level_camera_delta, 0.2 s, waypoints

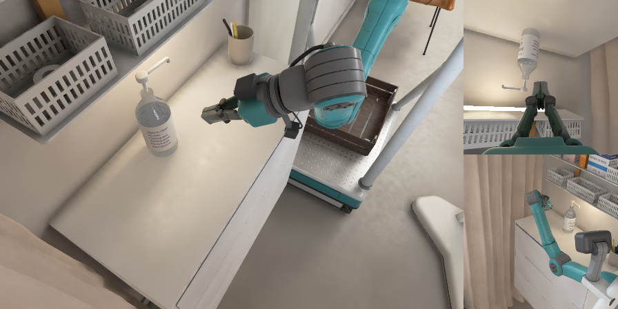R -37 425 380, -77 59 24, -20 14 -97, 0. Camera 1668, 0 82 57, 100 0 0

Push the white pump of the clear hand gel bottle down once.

R468472524499515513501
